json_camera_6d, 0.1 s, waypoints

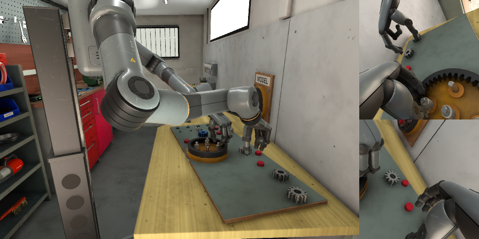R 261 103 747, 1 96 29, 78 -19 59, 53, tips 17 12 124, 27 82 125, 6 82 125, -13 40 66. L 166 90 904, 2 96 29, -69 -20 69, 22, tips 17 -28 123, 25 -66 125, 6 -66 124, -13 -40 66. Base. Camera 1278, -2 -96 -29
{"right": {"position": [0.261, 0.103, 0.747], "rotation": [-0.623, -0.218, 0.751, 0.782, -0.192, 0.593], "gripper": 0.053, "thumb": [0.017, 0.012, 0.124], "index": [0.027, 0.082, 0.125], "middle": [0.006, 0.082, 0.125], "ring": [-0.013, 0.040, 0.066]}, "left": {"position": [0.166, 0.090, 0.904], "rotation": [-0.721, 0.216, -0.659, -0.693, -0.201, 0.692], "gripper": 0.022, "thumb": [0.017, -0.028, 0.123], "index": [0.025, -0.066, 0.125], "middle": [0.006, -0.066, 0.124], "ring": [-0.013, -0.040, 0.066]}, "base": [0.000, 0.000, 0.000]}

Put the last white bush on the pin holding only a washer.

{"right": {"position": [0.261, 0.102, 0.747], "rotation": [-0.624, -0.219, 0.750, 0.781, -0.193, 0.594], "gripper": 0.053, "thumb": [0.017, 0.012, 0.124], "index": [0.026, 0.082, 0.125], "middle": [0.006, 0.082, 0.125], "ring": [-0.013, 0.040, 0.066]}, "left": {"position": [0.161, 0.065, 0.922], "rotation": [-0.715, 0.216, -0.665, -0.699, -0.197, 0.687], "gripper": 0.053, "thumb": [0.017, -0.012, 0.123], "index": [0.026, -0.082, 0.125], "middle": [0.006, -0.082, 0.124], "ring": [-0.013, -0.040, 0.067]}, "base": [0.000, 0.000, 0.001]}
